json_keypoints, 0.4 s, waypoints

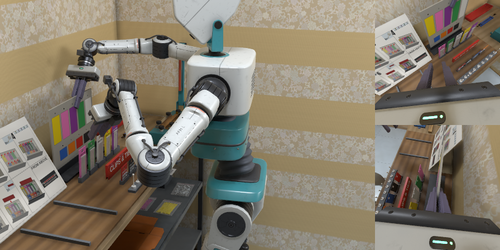R 644 -88 1055, 6 60 -79, 100 -9 0, 6. L 435 195 1055, 54 -39 -74, -58 -82 1, 30. Base. Camera -162 1564 1623, 19 -92 -34, -98 -21 1
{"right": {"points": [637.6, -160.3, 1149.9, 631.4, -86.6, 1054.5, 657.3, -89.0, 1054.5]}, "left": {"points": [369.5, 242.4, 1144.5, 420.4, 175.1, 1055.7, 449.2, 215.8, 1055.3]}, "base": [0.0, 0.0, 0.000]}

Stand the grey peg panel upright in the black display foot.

{"right": {"points": [637.3, -160.8, 1145.8, 633.8, -87.1, 1050.6, 653.8, -88.9, 1050.6]}, "left": {"points": [370.2, 237.4, 1139.8, 423.7, 180.8, 1047.4, 439.5, 206.1, 1045.8]}, "base": [0.0, 0.1, 0.000]}
